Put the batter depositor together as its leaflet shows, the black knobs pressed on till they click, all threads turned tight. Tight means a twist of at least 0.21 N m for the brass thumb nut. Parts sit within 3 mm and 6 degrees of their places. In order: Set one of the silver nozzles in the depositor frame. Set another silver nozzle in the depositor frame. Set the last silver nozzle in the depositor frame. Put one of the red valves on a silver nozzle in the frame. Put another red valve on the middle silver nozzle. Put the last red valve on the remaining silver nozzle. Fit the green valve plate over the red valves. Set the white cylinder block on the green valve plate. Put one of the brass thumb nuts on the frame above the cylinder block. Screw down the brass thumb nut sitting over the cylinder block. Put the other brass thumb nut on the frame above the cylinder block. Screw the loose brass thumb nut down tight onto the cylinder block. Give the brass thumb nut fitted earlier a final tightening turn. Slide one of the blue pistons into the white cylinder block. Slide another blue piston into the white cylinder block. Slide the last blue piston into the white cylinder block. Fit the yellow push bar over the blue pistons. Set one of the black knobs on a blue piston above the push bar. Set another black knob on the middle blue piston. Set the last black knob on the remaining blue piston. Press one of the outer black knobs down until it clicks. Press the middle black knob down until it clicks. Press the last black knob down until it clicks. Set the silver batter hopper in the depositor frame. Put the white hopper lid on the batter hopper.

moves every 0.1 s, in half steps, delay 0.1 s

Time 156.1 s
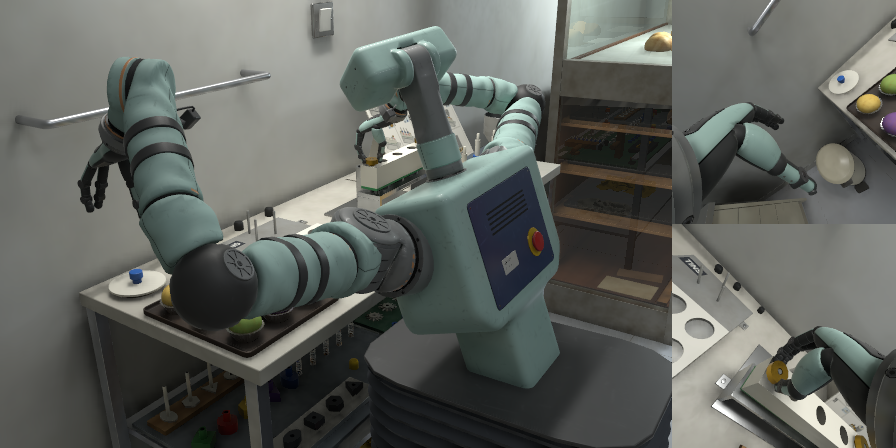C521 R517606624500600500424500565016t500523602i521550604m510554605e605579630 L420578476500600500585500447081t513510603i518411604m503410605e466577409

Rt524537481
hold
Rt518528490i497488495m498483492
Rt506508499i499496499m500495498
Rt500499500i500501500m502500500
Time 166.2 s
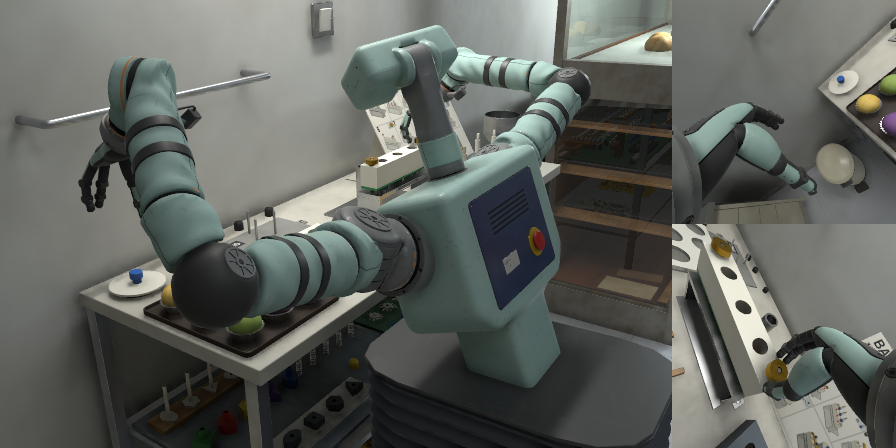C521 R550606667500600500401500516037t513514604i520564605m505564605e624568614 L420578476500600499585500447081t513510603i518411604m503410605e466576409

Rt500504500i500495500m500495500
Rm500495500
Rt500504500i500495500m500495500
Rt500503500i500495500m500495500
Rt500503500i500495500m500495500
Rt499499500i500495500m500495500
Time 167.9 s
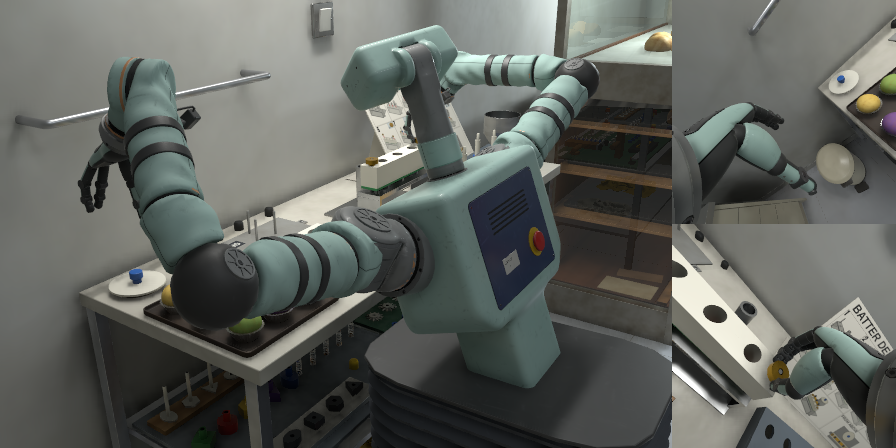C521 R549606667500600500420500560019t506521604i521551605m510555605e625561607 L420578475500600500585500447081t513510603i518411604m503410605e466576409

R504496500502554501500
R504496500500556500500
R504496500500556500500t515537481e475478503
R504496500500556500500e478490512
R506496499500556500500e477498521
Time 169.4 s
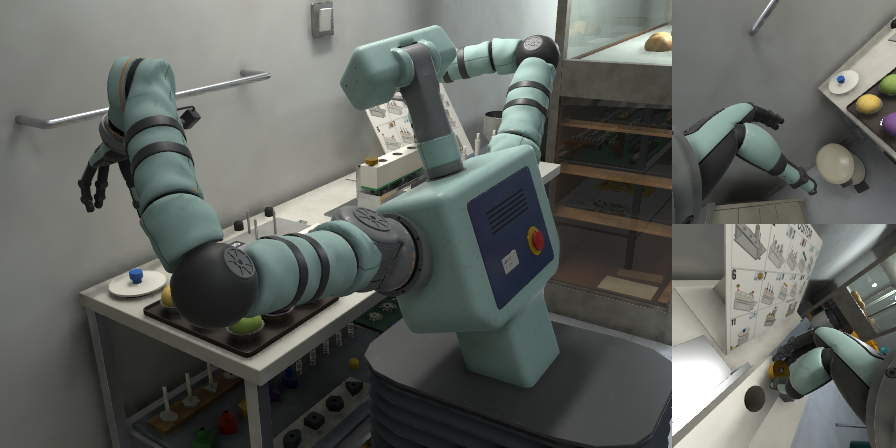C521 R549606668501600500544499590019t508523603i521552605m505556606e606550612 L420578476500600499585500447081t513510603i518411604m503410605e466576409

R504496498500500500500
Rt518536481i496481492m500477488
hold
hold
Ri492482491m502480490
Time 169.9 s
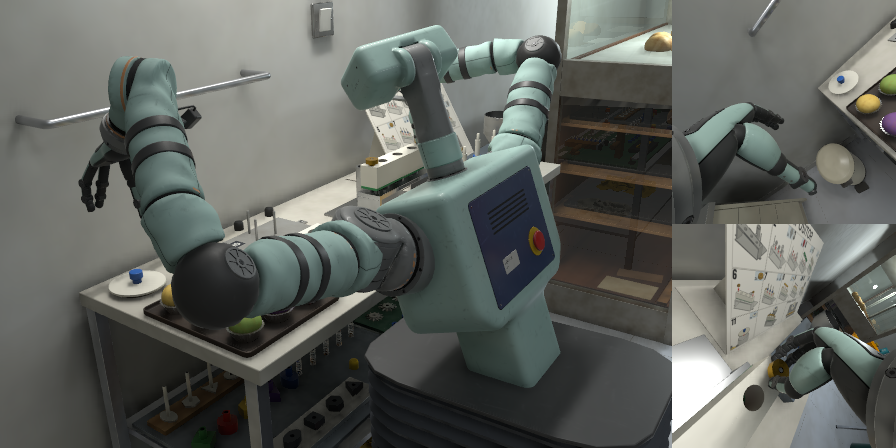C521 R550606667501600500543499590017t511523604i525550604m503555605e606550612 L421577476500600500585500447081t513510603i518411604m503410605e466576409

Ri490481490
hold
Rt510522492i492487494m504489495
R501498498499504502500t501502500i501497500m501499500
R504498498499506502500t500499500i503499500m501501500
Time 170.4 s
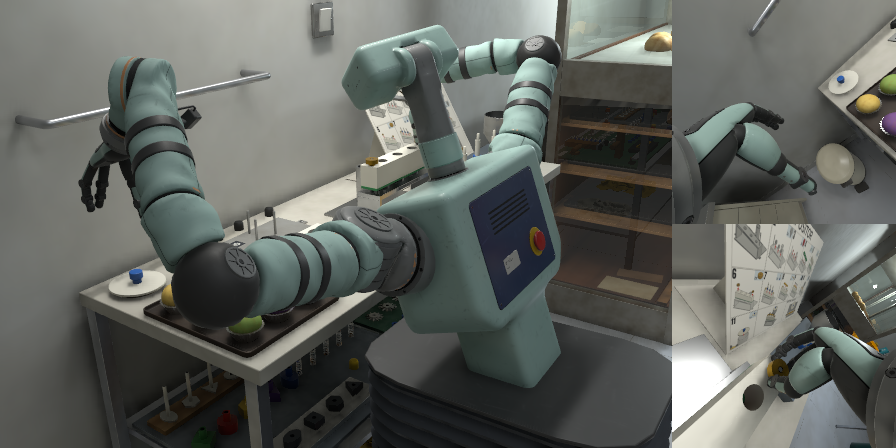C521 R550606667501600500543499590017t512522604i524551605m499553605e606550612 L420578476500600499585500447081t513510603i518411604m503410605e466576409

Rt501498500i502500500m501501500
Rt501498500i501501499m500502500
Rt502498500i501502499m500502500
Rt502494500i498511500m501509500
Rt501494500i497512501m503512500
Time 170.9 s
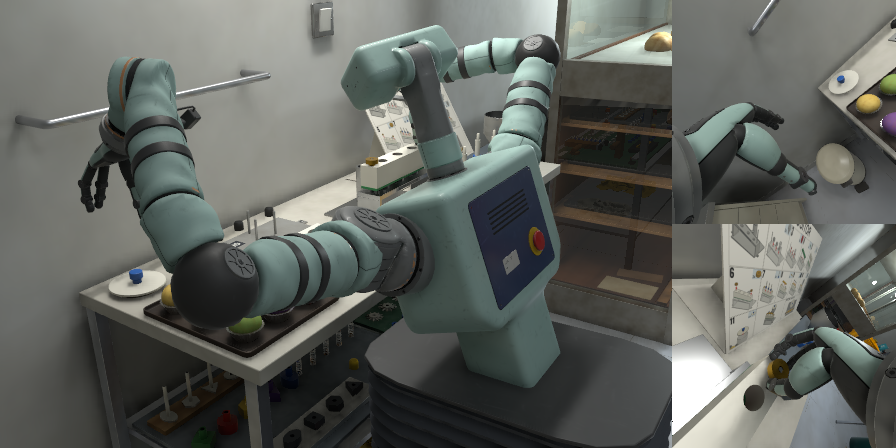C521 R550606667500600500546500589022t512519604i528552604m499556605e605549612 L420578476500600499585500447081t513510603i518411604m503410605e466576409

Rt500496500i495510501m504509500
Rm503502500
Ri496502500m503498500
Ri497501500
hold
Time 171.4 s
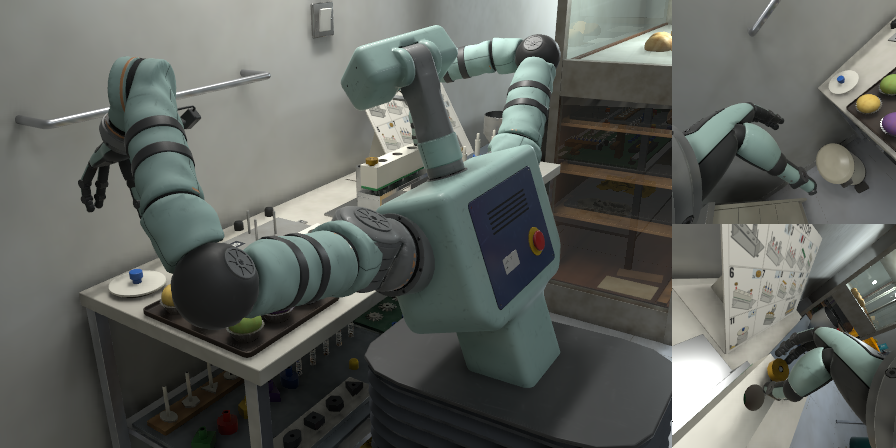C521 R550606667500600500546500589038t512514604i523564605m504565605e605549611 L420578476500600500585500447081t513510603i518411604m503410605e466576409

R503496499m501500500
hold
hold
R504490498e501504506
R506474499e507510507
R513468501502494501500e519518507
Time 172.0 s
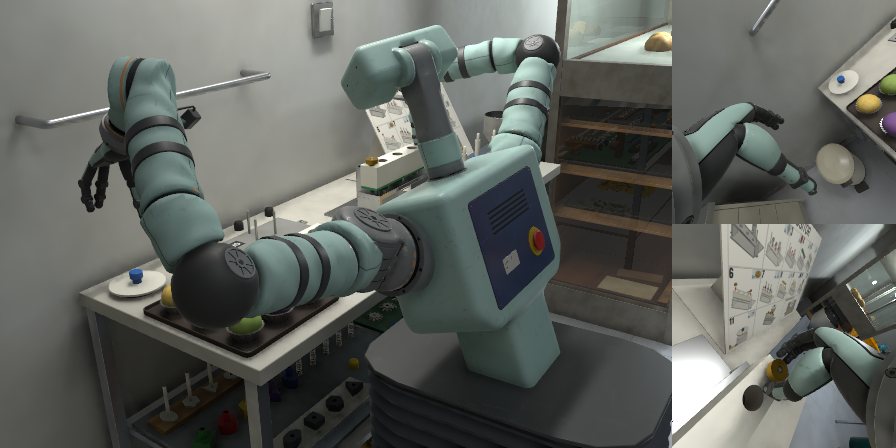C521 R550605667500600500546500589038t512514604i520564605m505564605e606550612 L420578476500600500585500447081t513510603i518411604m503410605e466576409

R523478505500482500500e536526504
R530490505500472500500
R530500505500466500500
R530502505501464498500
R530504505501464498500
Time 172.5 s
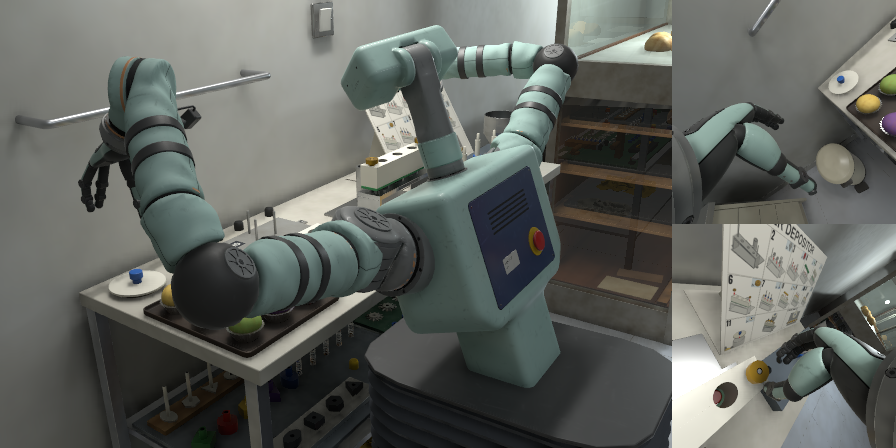C521 R555601669500600500527500596038t512514604i520564605m505564605e616555610 L420578476500600500585500447081t513510603i518411604m503410605e466576409

R528504504500466500500
R527504506500466500500
R527506506500464500500
R527506506500464500500
R527506506500466500500
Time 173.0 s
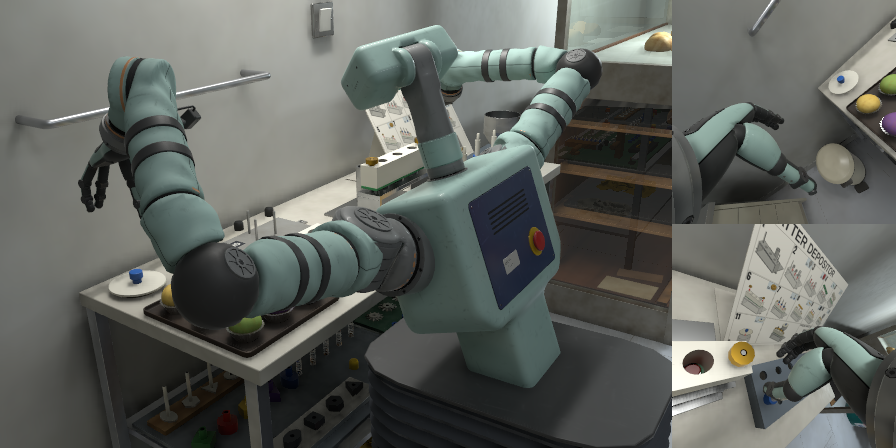C521 R563603670500600500493500600038t512514604i520564605m505564605e626557602 L420578476500600500585500447081t513510603i518411604m503410605e466576409

R527504506501466498500
R527506506501464498500e524526492
R528506504500464500500
R527506506500464500500
R527506506500464500500
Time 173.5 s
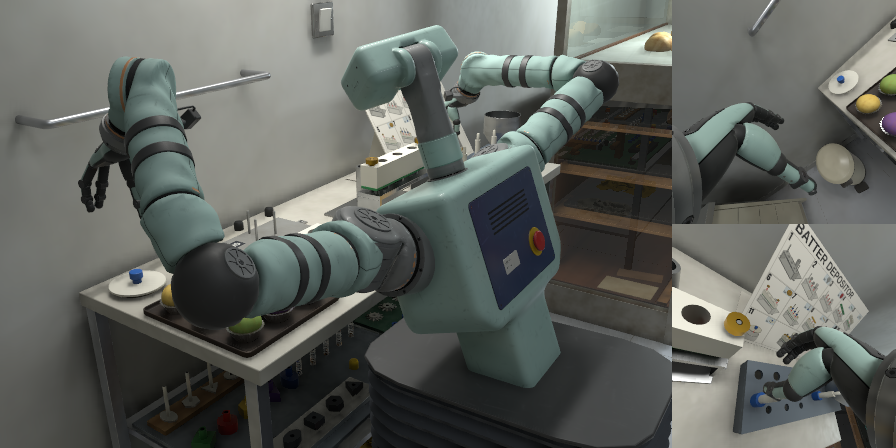C521 R570606672500600500460500592038t512514604i520564605m505564605e633563598 L420578476500600500585500447081t513510603i518411604m503410605e466576409

R527506506500464500500
R527506506501466498500
R528504504501466498500
R528504504500464500500
R521504504500470500500
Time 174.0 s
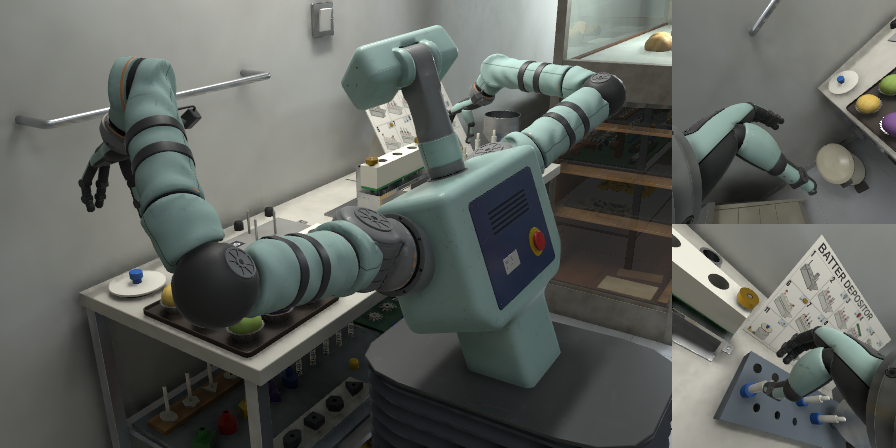C521 R577608674500600501432500573038t512514604i520564605m505564605e636569598 L420578476500600500585500447081t513510603i518411604m503410605e466576409

R511502502
hold
hold
hold
hold
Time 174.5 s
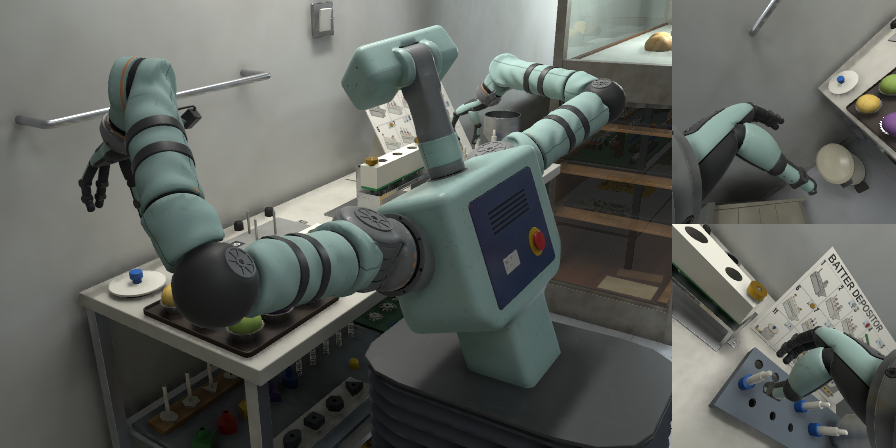C521 R580609675500600500423500564038t512514604i520564605m505564605e637572599 L420578476500600499585500447081t513510603i518411604m503410605e466576409

R503512499t500505500i500496500m500495500
R504528498
R502534497498500499500i500496500m500496500
R501536498t501509499i499496500m500496499
R501532498t500500501i500499500m500499500
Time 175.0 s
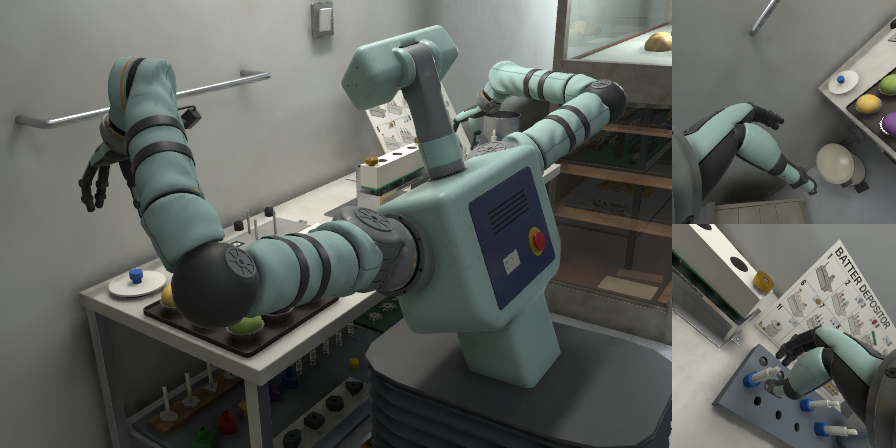C521 R580615675500600500423500564030t512518604i520561605m505560605e637572599 L420578476500600499585500447081t513510603i518411604m503410605e466576409

R501522498t501508499i499496500m500496499e502512504
R501510498t500497500i500501500m500501500e502510504
Rt500498500
hold
hold
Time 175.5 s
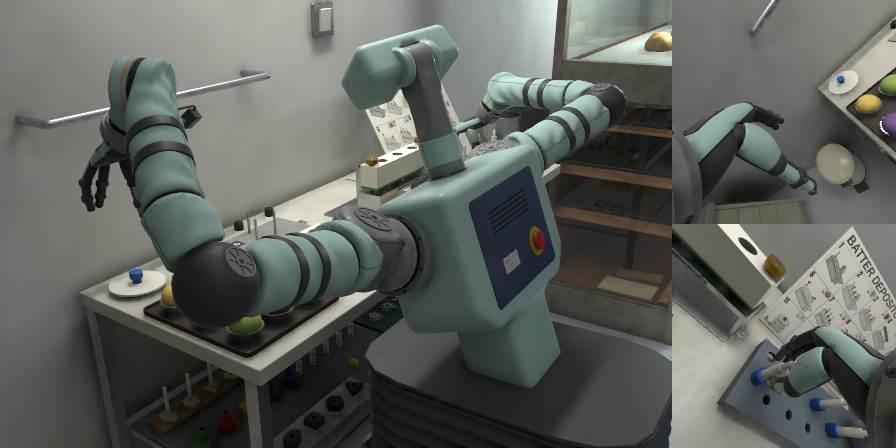C521 R580620675500600500423501564025t513521604i520559605m505558605e638574600 L421577476500600499585500447081t513510603i518411604m503410605e466576409

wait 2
Rt500504500i500496500m500496500
hold
Rt500504500i500496500m500496500
Rt500504500i500496500m500496500
Ri500496500m500496500
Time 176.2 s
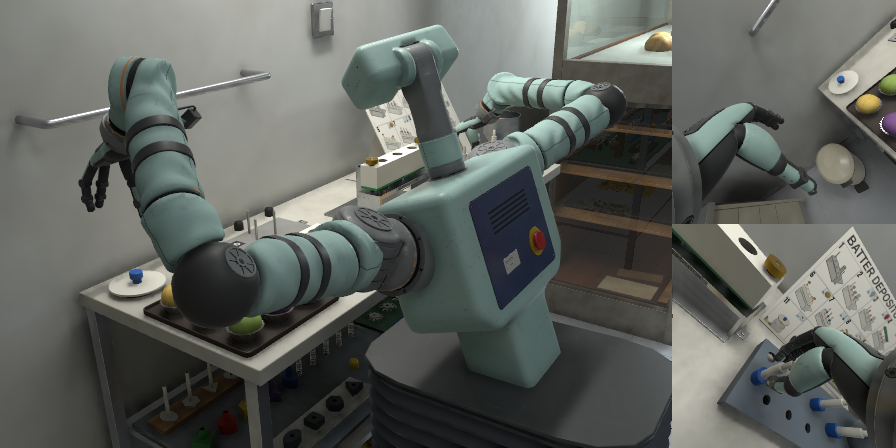C521 R580620675500600500423501564020t513523604i520556605m505556605e638574600 L420578476500600499585500447081t513510603i518411604m503410605e466576409

Rt500503500i500496500m500496500
Rt500503500i500496500m500496500
Rt500504500i500496500m500496500
Rt500504500i500496500m500496500
Rt499500500i500495500m500500501
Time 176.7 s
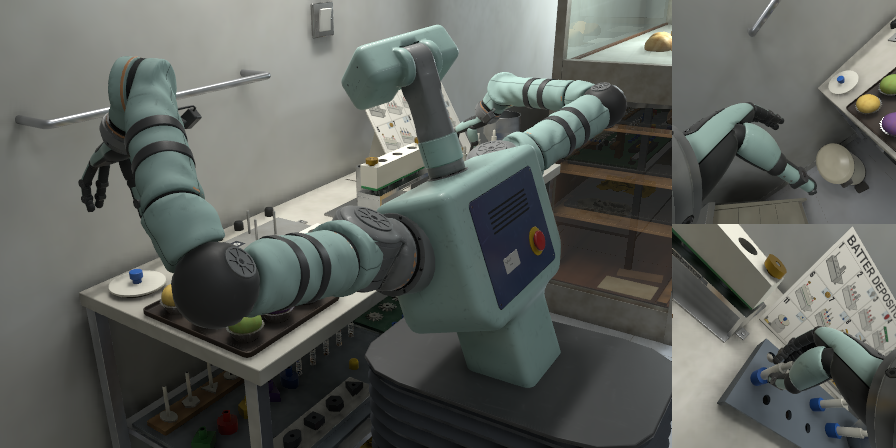C521 R580620675500600500423501564011t513527604i520551605m505550605e638574600 L420578476500600499585500447081t513510603i518411604m503410605e466576409

Rt500499500i500495500m500501500
Rt500505498i499499499m500498498
Rt501511497i499498499m500495498
Rt501510498i499499499m500496499
R501486498t501509498i499497499m500496499
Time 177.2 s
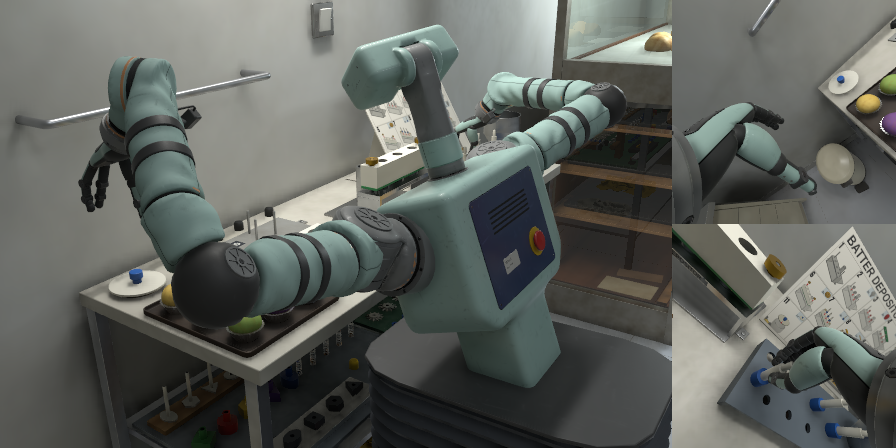C521 R580620675500600500423501564008t513528604i520548605m505549605e638574600 L420578476500600499585500447081t513510603i518411604m503410605e466576409

R501466498i499496498m499495498
R498442496t501508497
R492420490
R479410482
R465408470t501510497
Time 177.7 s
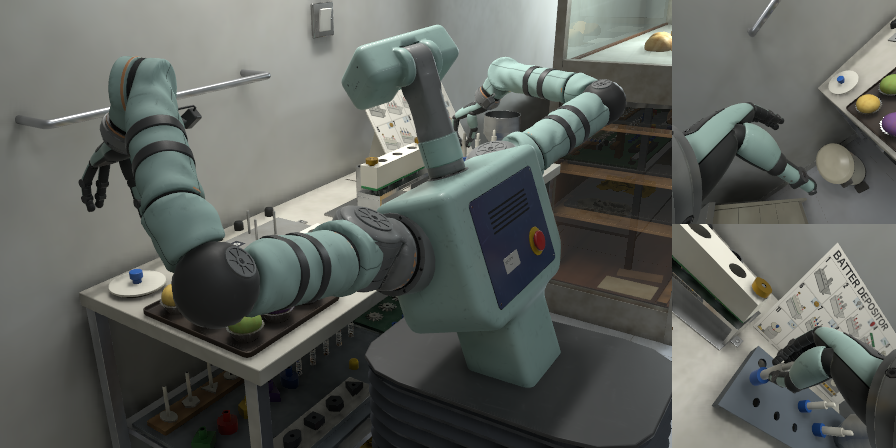C521 R579609674501600500423501564007t513529604i520548605m505549605e637572599 L421577476500600499585500447081t513510603i518411604m503410605e466576409

R447422457t501511496i499495498m500494497
R430444446t501512496i499494498e486486510
R421462438
R416476434
R415484433
